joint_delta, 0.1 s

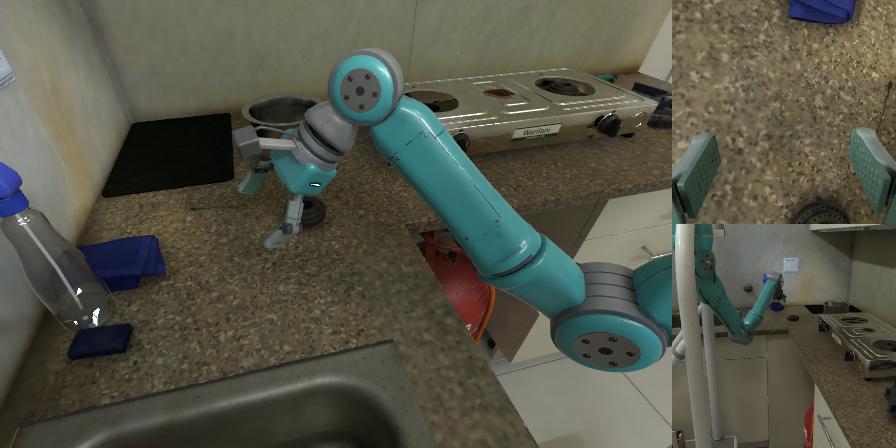R joints -51 30 102 16 -96 126, 699 594 947, 14 61 -78, 90 25 36, 86. Camera 288 578 1265, 74 -18 -64, -24 -97 -1

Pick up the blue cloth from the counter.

R486549406524548563500
